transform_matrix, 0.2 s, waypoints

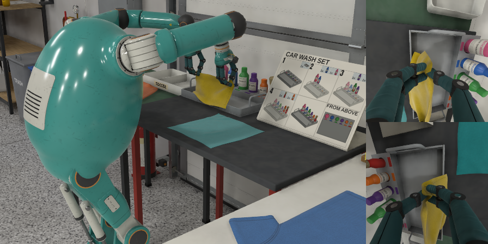R 598 -51 924, 27 -1 -96, -96 0 -27, 0, tips 0 -8 144, 12 7 146, -12 7 145. L 595 155 928, 27 0 -96, 96 1 27, 0, tips 0 9 144, 12 -9 145, -12 -6 145. Base. Camera -768 -1503 1468, 57 74 -34, 79 -61 -1
right matrix: -0.005 -0.962 0.272 0.598 -1.000 0.003 -0.008 -0.051 0.007 -0.272 -0.962 0.924; gripper: 0.000; thumb: 0.000 -0.008 0.144; index: 0.012 0.007 0.146; middle: -0.012 0.007 0.145
left matrix: -0.007 0.963 0.271 0.595 1.000 0.006 0.002 0.155 0.000 0.271 -0.963 0.928; gripper: 0.000; thumb: 0.000 0.009 0.144; index: 0.012 -0.009 0.145; middle: -0.012 -0.006 0.145
base: 0.000 0.000 0.000

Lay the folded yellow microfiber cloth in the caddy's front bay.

right matrix: -0.005 -0.944 0.331 0.621 -1.000 0.003 -0.008 -0.051 0.006 -0.331 -0.944 0.900; thumb: 0.000 -0.004 0.142; index: 0.012 0.002 0.144; middle: -0.012 0.003 0.144
left matrix: -0.007 0.942 0.336 0.618 1.000 0.004 0.008 0.155 0.006 0.336 -0.942 0.902; thumb: 0.000 0.004 0.142; index: 0.012 -0.004 0.144; middle: -0.012 -0.002 0.143
